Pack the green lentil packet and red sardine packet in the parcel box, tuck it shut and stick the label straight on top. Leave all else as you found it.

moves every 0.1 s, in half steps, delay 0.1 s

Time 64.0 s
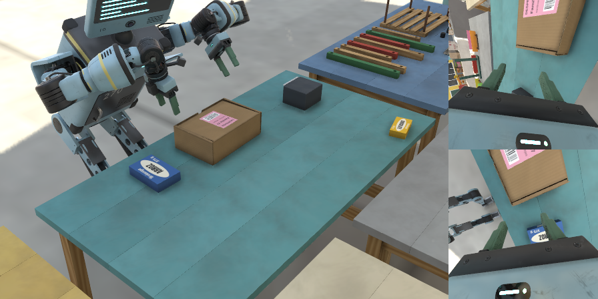C533 R457702621520597517565500424070e375675599 L508697690548567443457574551070e513678789

hold
hold
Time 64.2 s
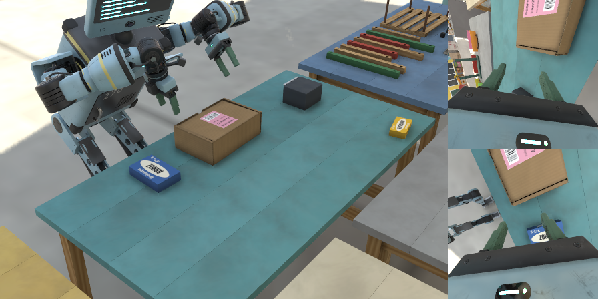C533 R457702621520597517565500424070e375675599 L508697690548567443457574551070e513678789

done
